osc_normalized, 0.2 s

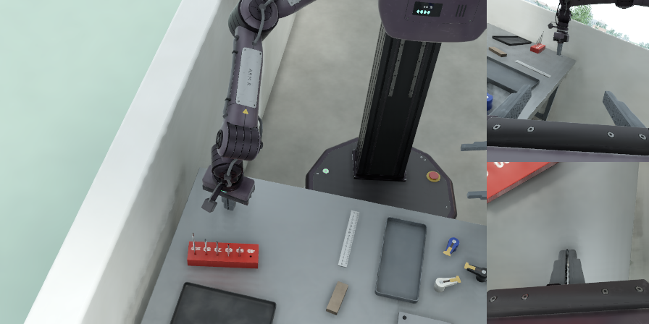R 510 -476 28, -16 1 -99, -32 -94 5, 3. L 438 79 111, 3 -99 -11, -97 -6 25, 110. Camera 1531 -391 1437, -63 -3 -77, -6 100 1

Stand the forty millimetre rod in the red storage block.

[0.050, 0.032, 0.049, -0.157, -0.143, -0.059, 1.00, -0.003, 0.000, 0.001, 0.000, 0.000, 0.000, -1.00]
